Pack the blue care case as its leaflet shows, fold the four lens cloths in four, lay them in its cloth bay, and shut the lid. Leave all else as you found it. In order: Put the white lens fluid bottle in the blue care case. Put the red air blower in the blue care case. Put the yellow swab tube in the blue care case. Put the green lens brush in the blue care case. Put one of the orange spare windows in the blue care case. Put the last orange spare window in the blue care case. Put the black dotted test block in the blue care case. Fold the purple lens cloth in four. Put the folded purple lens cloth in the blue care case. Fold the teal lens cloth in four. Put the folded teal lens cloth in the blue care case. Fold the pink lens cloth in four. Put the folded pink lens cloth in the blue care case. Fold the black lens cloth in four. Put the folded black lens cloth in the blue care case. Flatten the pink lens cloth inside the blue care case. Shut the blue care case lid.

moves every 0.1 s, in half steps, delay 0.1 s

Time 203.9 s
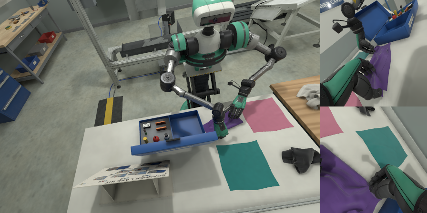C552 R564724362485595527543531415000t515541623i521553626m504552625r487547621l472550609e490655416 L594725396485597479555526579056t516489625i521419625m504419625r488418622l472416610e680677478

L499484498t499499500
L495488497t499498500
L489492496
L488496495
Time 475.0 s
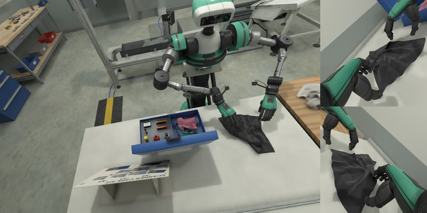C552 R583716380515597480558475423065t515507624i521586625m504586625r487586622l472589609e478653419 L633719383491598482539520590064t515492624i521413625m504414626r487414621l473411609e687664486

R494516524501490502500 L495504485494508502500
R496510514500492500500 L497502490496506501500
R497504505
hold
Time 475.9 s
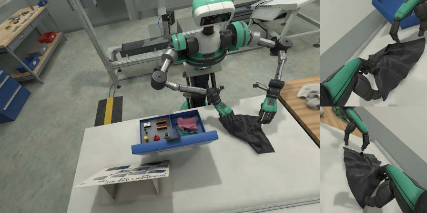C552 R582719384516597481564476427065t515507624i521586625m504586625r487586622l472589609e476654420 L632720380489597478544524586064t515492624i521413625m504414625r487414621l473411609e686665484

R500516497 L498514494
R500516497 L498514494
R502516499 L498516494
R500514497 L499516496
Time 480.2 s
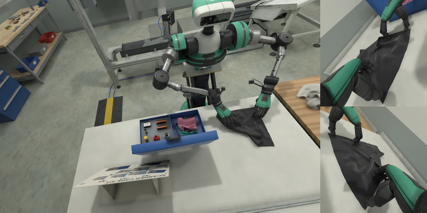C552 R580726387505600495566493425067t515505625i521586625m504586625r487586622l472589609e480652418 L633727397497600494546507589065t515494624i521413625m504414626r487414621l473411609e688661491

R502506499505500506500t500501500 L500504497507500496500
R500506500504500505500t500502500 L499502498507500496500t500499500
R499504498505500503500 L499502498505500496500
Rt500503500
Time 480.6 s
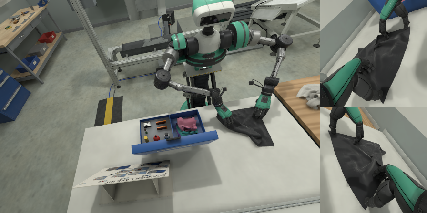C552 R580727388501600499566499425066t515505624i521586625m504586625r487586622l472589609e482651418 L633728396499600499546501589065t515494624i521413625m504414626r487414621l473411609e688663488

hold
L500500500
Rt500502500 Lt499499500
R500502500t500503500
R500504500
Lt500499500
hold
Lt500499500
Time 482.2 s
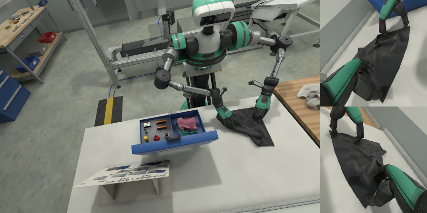C552 R580727387501600500566500425064t515507625i521586625m504587625r487586622l472589609e483651417 L633728396500600499546501589064t515493624i521413625m504414626r487414621l473411609e688663488

Rt500504499i500494500m500494500r500494500l500495500 Lt500494500i500506500m500506500r500506500l500504500
R500506500t500509499i500488500m500489500r500489500l500490500 Lt500489500i500511500m500511500r500511500l500510500
Rt500511500i500487500m500488500r500488500l500489500 Lt500488500i500512500m500512500r500512500l500510500
Rt500512500i500488500m500488500r500488500l500490499 Lt500489500i500512500m500513500r500512500l500510499
Rt501511500i500489500m500488500r500488500l500489500 Lt500490500i500512500m500512500r500512500l500510500
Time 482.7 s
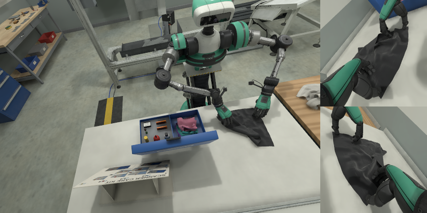C552 R580727388501600500566499425043t514515624i521572625m504573625r487573622l472576609e483651417 L633727396500600499546501589039t515481624i521427625m504428626r487427622l473423609e688663488

Rt501511500i500496500m500495500r500495500l500495500 Lt500490500i500505500m500506500r500505500l500510500
Rt501510500i500496500m500495500r500496500l500495500 Lt500492500i500505500m500504500r500504500l500505500
Rt501501500m500499500r500495500l500494500 Lt501496499i500504499m500503499r500507500l500507500
Rt501506499i500494499m500496499r500493500l500492500 Lt501492498i499508499m500506499r500509500l500508500
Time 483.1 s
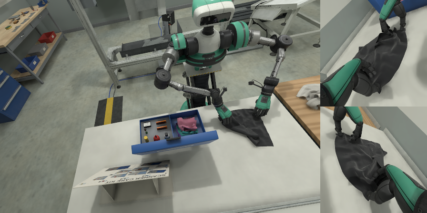C552 R580727388501600500566499425027t514524624i521565625m504566625r487565622l472567609e483651417 L633728396500600499546501589022t515472624i521435625m504436625r487436622l473433609e688663488

Rt501512497i499491498m500494498r500493500l501493500 Lt502488496i499509498m500507498r500507500l500508500
Rt502513497i499492498
Rt501510498i500494499m500496500r500497500l500497500 Lt500496499r500503500l500503500
Ri500496499m500497500r500497500l500497500 L500500500t499503502i500500501m500501501l500502500
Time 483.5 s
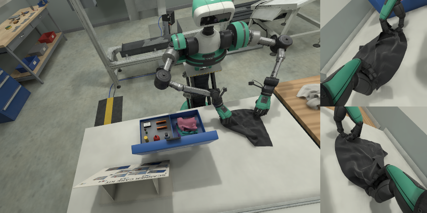C552 R580727387501600500566499425007t516536621i521556623m504560624r487558622l473560609e483651417 L633728396500600499546501589003t516461621i520444623m504442624r487443622l473441609e688663488

Ri500497500m500497500r500497500l500497500 Lt499505502i500499501r500502500l500502500
Rt500499501i500499501r500497500l500497500 Lt500504502r500502500l500502500
Rt500497501i500500501m500499501r500497500l500497500 L500502500m500501501r500503500l500503500
R500504500t499496502i500501501m500499501 Lt500502501
Rm500499501r500497500l500498500 L500502500m500501500r500502500l500502500
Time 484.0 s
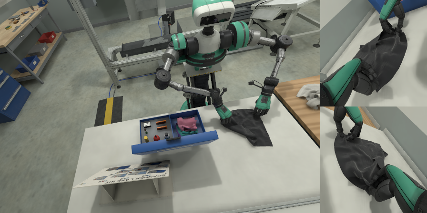C552 R580727387501600499566499425005t516535623i521554624m504557624r487553622l472555609e483651418 L633728396500600499546501589008t515466624i520443624m504444625r487447622l473445609e688663488

Rt499496502l500498500 Li501500501r500502500
Ri500500501m500499501r500498500l500498500 Ll500501500
Rr500498500l500498500
R498506501t500497501i500499500m500498500l500498500 Lm500501500l500501500
Ri500499500r500498499l500498500 Lr500501500
hold
Rm500499500 Ll500501500
Rr500499500l501499500
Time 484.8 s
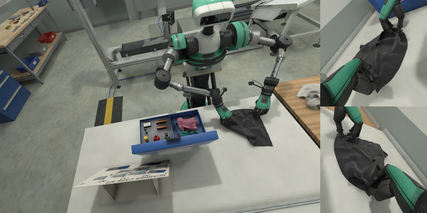C552 R580727387501600499566499425005t516534624i521554625m504554625r487548621l473551609e483651417 L633728396500600499546501589008t515467624i521443625m504445625r487449622l473448609e688663488

hold
Rm500499500
hold
R498506501t500502500i500497500m500498500
R498502501t500507498i500495498m500497499
Rt501512496i500492497m500495498r500499500l500499500
Rt501512496m500495498
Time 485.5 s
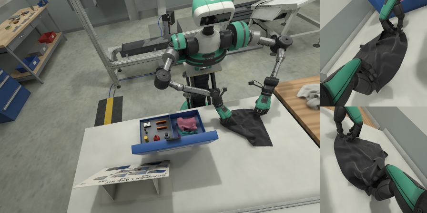C552 R580727387501600499566499425000t516537623i521551625m504552625r487548621l473550609e483651418 L633728396500600499546501589008t515467624i521443625m504445625r487449622l473448609e688663488

Li500501500
hold
Ri499493498
hold
Rt501512497
Rt501512496m501496499
Ri500493497
Rt501513496i500492497
Rm500496498
hold
L501502502498500501500t500506501i500493501m500494501r500493501l498493502
Rm500495498 L501502502495500504500t499517501i500480501m500486501r500482502l497480503
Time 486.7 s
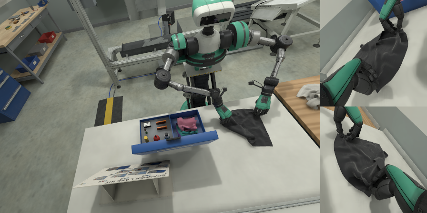C552 R580727387501600499566499425000t515537624i522550625m504551625r487547621l473549609e482651418 L633728396500600499546501589007t515467624i521444625m504445625r487449622l473447610e688663488

L501500502491500505500t500524501i500476501m500476501r499471501l499470500
L500502503491500505500t500523500i500480500m500475500r501472499l502476498
Rt502513496 Lt500519499i500487499l502485498
L501504502t500514499r501492498l501492498
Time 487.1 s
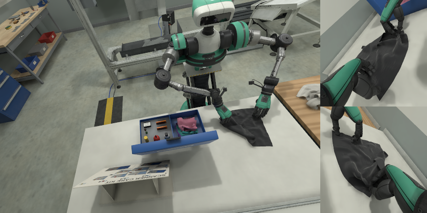C552 R580727387501600499566499425000t514537624i522550625m504551625r487547621l473549609e482651418 L633727396497600493546507589054t515488624i521419626m504418626r487418623l472417610e688662490

R500502500i498492497 Lt501511499
hold
L501502502t501503500
Lt501500500
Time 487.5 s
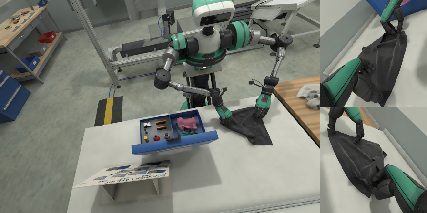C552 R580727387501600499566499425000t514537624i520550625m504551625r487547621l473549609e482651418 L633727396497600494546507589070t515499623i521414625m504414626r488413621l472411609e688662491

Lt500498500
L500500500t500497501
Lt500496501
Lt500496501
Lt500496500
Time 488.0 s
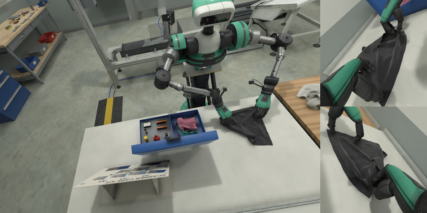C552 R580727387501600499566499425000t514537624i520550625m504551625r487547621l473549609e482651418 L633727396496600494546507589068t515497624i521414625m504414626r488413621l472411609e688662491

L500500500t500496500
Lt500496500
hold
Lt500498500
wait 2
L502500499502500499500
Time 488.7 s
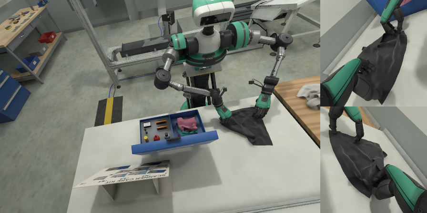C552 R580727387501600499566499425000t514537624i520550625m504551625r487547621l473549609e482651418 L633727396496600494546507589063t515492624i521414625m504414626r488413621l472411609e688661491

L502502499503500497500
L499502498506500498500
L499502498506500498500t500501500
L499502498506500498500
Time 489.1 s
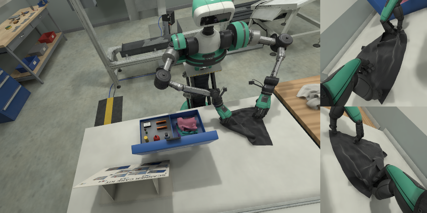C552 R580727387501600499566499425000t514537624i520550625m504551625r487547621l473549609e482651418 L633727396498600497546504589063t515492624i521414625m504414626r488413621l472411609e688662489

L499502498505500496500
L499502498505500496500
L499502498506500498500t500501500
hold
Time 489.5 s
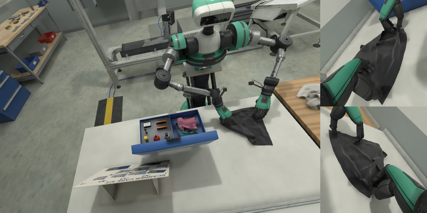C552 R580727387501600499566499425000t514537624i520550625m504551625r487547621l473549609e482651418 L633728396500600500546499589063t515492624i521414625m504414625r488413621l472411609e687664488

L500502500504500499500
L500504500503500497500
hold
hold
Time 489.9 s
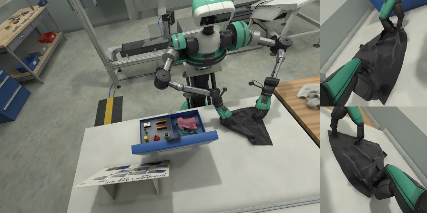C552 R580727387501600499566499425000t514537624i520550625m504551625r487547621l473549609e482651418 L633728396501600502546498589064t515493624i521414625m504414625r488413621l472411609e687664487

Lt500497500i500503500m500503500r500503500l500504500
Lt500491500i500508500m500508500r500509500l500510500
Lt500488500i500512500m500512500r500512500l500513500
Lt500489500i500512500m500512500r500512500l500512500
Lt500490500i500512500m500512500r500512500l500512500
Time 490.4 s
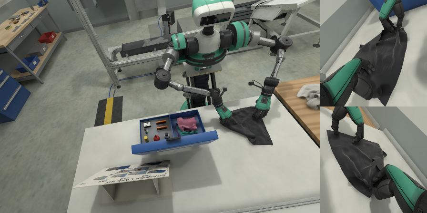C552 R580727387501600499566499425000t514537624i520550625m504551625r487547621l473549609e482651418 L633728396501600502546498589045t515483624i521423625m504424625r488424621l472423609e687664487

Lt500491500i500511500m500510500r500510500l500505500
Lt500492500i500505500m500505500r500505500l500504500
Lt500497500i500504500m500503500r500502500l500502500
Lm500501500r500502500l500504500
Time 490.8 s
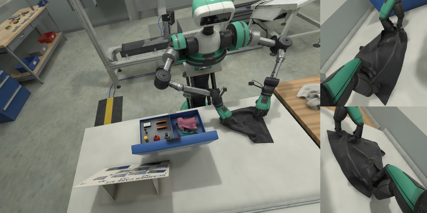C552 R580727387501600499566499425000t514537624i520550625m504551625r487547621l473549609e482651418 L633728396501600502546498589024t515473625i521433625m504434625r488434621l472432609e687664487

Lt500495498i499505499m500503499r500506500l500506500
Lt501489497i499507498m500504499r500506500l500506500
Lt501488497i500507498m500504499
Li500505499r500502500
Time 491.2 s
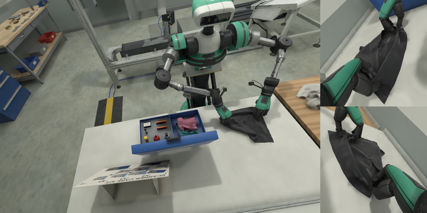C552 R580727387501600499566499425000t514537624i520550625m504551625r487547621l473549609e482651418 L633728396501600502546497589012t516465622i521440624m504438624r488440621l472438609e687664487

Lt500497500r500502500l500502500
Lt499502501i500500501r500502500
Lt499504502r500502500l500502500
Lt499504501m500501501r500502500l500502500
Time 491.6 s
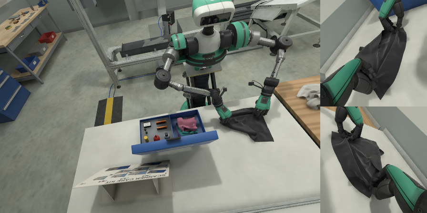C552 R580727387501600499566499425000t514537624i520550625m504551625r487547621l473549609e482651418 L633728396501600502546497589006t516462622i521443624m504440624r488442621l472440609e687664487

Lt500503501i500499501r500502500l500502500
Lt500503501r500502500l500502500
hold
Lr500501500l500501500
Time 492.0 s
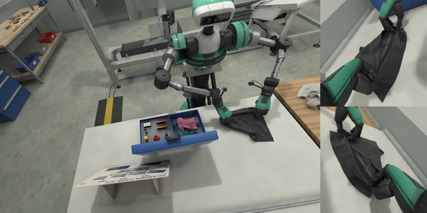C552 R580727387501600499566499425000t514537624i520550625m504551625r487547621l473549609e482651418 L633728396501600502546497589010t515467624i521443625m504441625r488446621l472444609e687664487

Lm500501500r500501500l500501500
hold
hold
Lr500501500l500501500
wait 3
Lt500497499i500501500m500501500
Lt501492498i500503499m500502500
Lt501487496i500506498m500503499
Lm500503499
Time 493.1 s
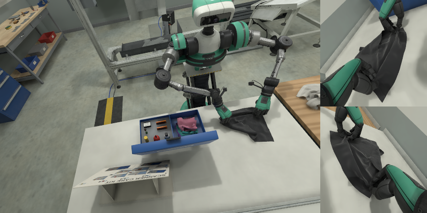C552 R580727387501600499566499425000t514537624i520550625m504551625r487547621l473549609e482651418 L633728396501600502546497589003t516462623i521444624m504443625r488447621l472445609e687664487

Lr500501500l500501500
hold
Li499505499
Lt500493498m500502500
hold
Rm501495498 Lt501492497i500505498m500503499r500501500l500501500
Lt501491497i500506498m500503499
Lr500501500l500501500
hold
Lm501503499r500501500l500501500
hold
R500498500 L500498500
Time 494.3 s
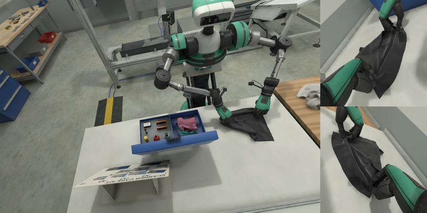C552 R580727387501600499566499425000t514537624i520550625m504550625r487547621l473549609e482651418 L633728396501600502546497589000t516460623i521446625m504445625r488449622l472447609e687664487

R500490500 L503490500m500503499
R500482500 L502482499
R499476498i500491497 L502476499
R497476500 L501476502
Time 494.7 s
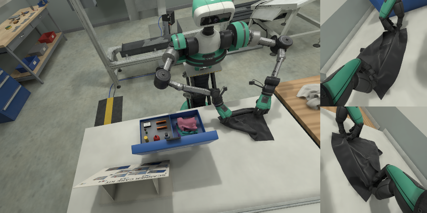C552 R580724387501600499566499425000t514537624i521550625m504550626r487547621l473549609e482649418 L633725396501600502546497589000t516460623i521446625m504445625r488449621l472448609e687663487

R498476501t503514496 L501476502
R500476500m500495498e497480500 L500476500
R500476500t502515495i499491497m500494498 L500476500
R500478500 L501478502
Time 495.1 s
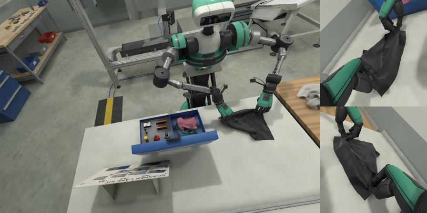C552 R579719387501600499566499425000t514537624i522549625m504550626r487547621l473549609e481646418 L634720396501600502546497589000t516460623i521446625m504445625r488449621l472448609e688662487

R500476500t502515495 L501476502
R498482501m501494497 L500482500
Rt502515495i498490496 L500490500
hold
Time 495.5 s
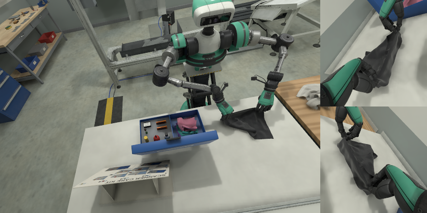C552 R579716387501600499566499425000t514538624i523549625m504549626r487547621l473549609e481644418 L634717396501600502546497589000t516460623i521446625m504445625r488449621l472448609e688661488

hold
Ri497491496
hold
hold
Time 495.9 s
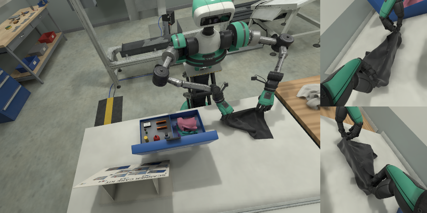C552 R579716387501600499566499425000t514538624i522550625m505549626r487547621l473549609e481644418 L634717396501600502546497589000t516460623i521446625m504445625r488449621l472448609e688661488

hold
hold
hold
hold
R500484497 L500486497
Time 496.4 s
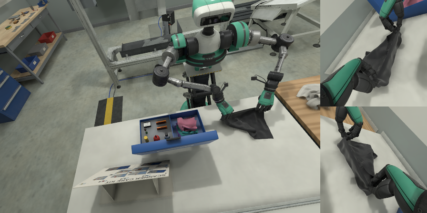C552 R579716387501600499566499425000t514538624i521550625m504549626r487547621l473549609e481644418 L634717396501600502546497589000t516460623i521446625m504445625r488449621l472448609e688661488

R502470496 L500470494500498500500e502488496
R502452493500498500500 L502454490498498501500
R503444492 L504444489498498501500
R504434489500498500500 L504436489498498501500
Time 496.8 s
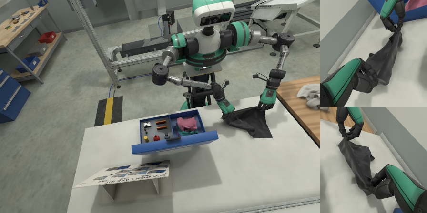C552 R580707386501600499567499425000t514538624i521550625m504549626r487547621l473549609e480640418 L634709394501600502545498589000t516460623i521446625m504445625r488449621l472448609e688658487

R504432489501498502500 L502432487498496501500
R504430486501496502500 L500432484
R504432483 L500432482498498501500
R503434479 L500434479496498501500
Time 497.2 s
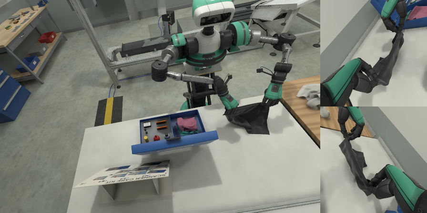C552 R580694383500600500568500427000t514538624i521550625m504549626r487547621l473549609e480634419 L634695391500600501543499590000t516460623i521446625m504445625r488449621l472448609e688657484

R502434477499500498500 L503434476496496501500
R499436472497500497500 L501436473
R499438469496502495500 L501436470496498501500
R500438466 L499438469496498501500
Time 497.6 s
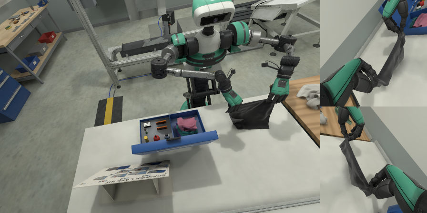C552 R581681378502600499568498427000t514538624i521550625m504549626r487547621l473549609e481630420 L635682386499600498541502591000t516460623i521446625m504445625r488449621l472448609e686657478

R501436467497500497500 L499438469496498501500
R499438469496500498500e508476503 L499438469497498503500
R498438467495502497500 L502438469496496501500e487486464
R499440469 L501438470496496501500
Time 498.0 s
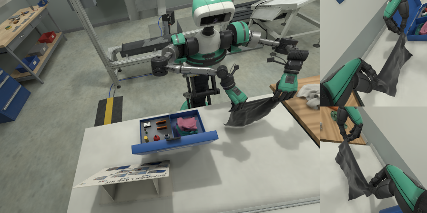C552 R581668371503600496567495426000t514538624i521550625m504549626r487547621l473549609e482626420 L635669379498600496539505592000t516460623i521446625m504445625r488449621l472448609e684656470

R501442470497500497500 L501442473496498501500
R501450473497500497500 L499450474496498501500
R499456477 L502456477496498501500
R500466482 L500464482
